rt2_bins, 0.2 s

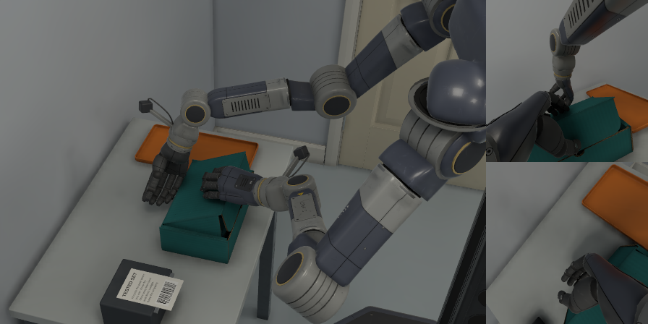R 652 48 87, 18 81 -55, 29 -58 -76, 17, tips 15 31 124, 21 62 125, 4 63 125, -13 63 122, -27 66 109. L 475 6 117, 37 -41 -84, -92 0 -40, 61, tips 16 -11 125, 21 -85 125, 5 -89 125, -12 -90 121, -27 -87 109. Base. Camera 184 1006 1121, 19 -72 -66, -96 -26 1

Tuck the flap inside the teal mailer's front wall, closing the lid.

0 128 128 128 128 128 128 209 128 128 128 128 128 128 128 128 128 128 128 128 128 128 128 127 128 127 128 155 129 133 128 128 127 128 129 128 128 125 128 128 125 129 127 129 128 128 128 128
